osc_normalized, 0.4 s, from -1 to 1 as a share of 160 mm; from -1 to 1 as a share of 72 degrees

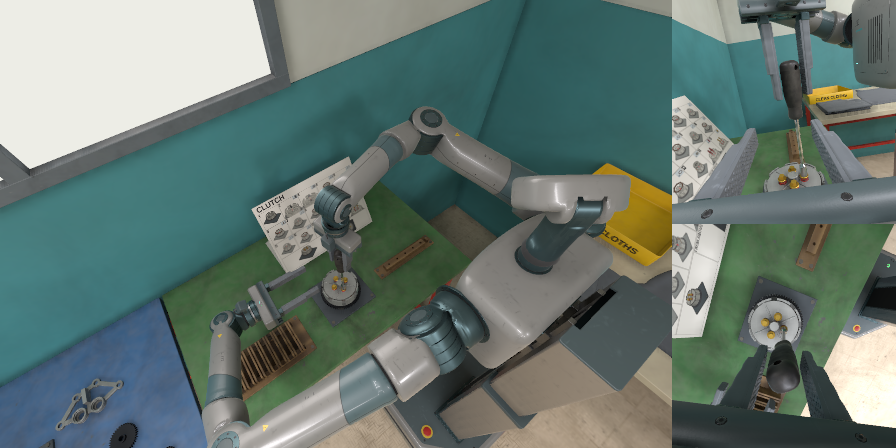R 404 246 269, 0 0 -100, -98 -21 0, 44. L 430 348 231, -5 -100 -3, -100 5 0, 70. Base. Camera -1 473 1065, 53 -30 -80, -57 -82 -8

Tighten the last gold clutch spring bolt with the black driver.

[-0.001, -0.001, 0.003, 0.000, -0.003, 0.698, 0.32, 0.000, 0.000, 0.000, 0.000, 0.000, 0.000, -0.10, 0.000, 0.000, 0.000]
